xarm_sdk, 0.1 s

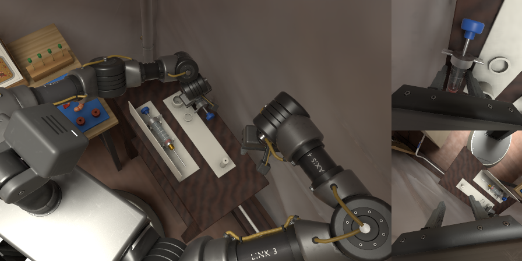R 444 -292 362, 0 0 -100, -51 86 0, 56. L 636 -18 24, 31 4 -95, -90 34 -28, 43. Base. Camera 70 -240 1248, 35 12 -93, 55 -83 10
right.set_servo_cartesian([443.7, -291.9, 361.8, -180.0, -0.1, -149.6])
right.set_gripper_position(432)
left.set_servo_cartesian([635.6, -17.8, 24.3, -163.7, 7.9, -108.5])
left.set_gripper_position(334)
base.move(0.0, 0.0, 0.0)

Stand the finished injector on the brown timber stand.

right.set_servo_cartesian([443.7, -291.9, 362.0, -180.0, -0.1, -149.6])
left.set_servo_cartesian([628.7, -18.7, 53.4, -163.7, 8.0, -108.5])
